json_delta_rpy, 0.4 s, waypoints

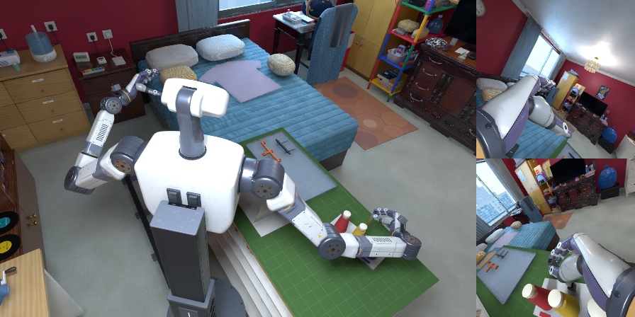R 322 -703 187, 56 67 -49, 76 -65 -2, 7, tips 15 34 124, 23 55 125, 6 56 125, -10 40 60, -20 37 55. L 524 318 557, 47 -87 -16, -83 -37 -42, 96, tips 15 12 123, 21 -106 124, 4 -106 125, -13 -107 122, -28 -104 102. Base. Camera -552 -243 1276, 69 12 -71, 21 -98 3

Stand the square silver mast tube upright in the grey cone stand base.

{"right": {"position": {"x": -0.1, "y": -0.4, "z": -10.0}, "rotation": {"roll": -0.8, "pitch": -0.1, "yaw": -0.3}, "grip": 0.00, "thumb": {"thumb_x": 2.1, "thumb_y": 18.4, "thumb_z": -6.5}, "index": {"index_x": -1.9, "index_y": -9.8, "index_z": -3.9}, "middle": {"middle_x": -0.3, "middle_y": -8.6, "middle_z": -4.1}, "ring": {"ring_x": -0.3, "ring_y": 0.3, "ring_z": -0.6}, "little": {"little_x": 0.7, "little_y": -0.1, "little_z": 0.2}}, "left": {"position": {"x": -0.2, "y": 0.3, "z": 0.0}}, "base": {"forward": 0.1, "left": 0.1, "turn_left": 0.0}}
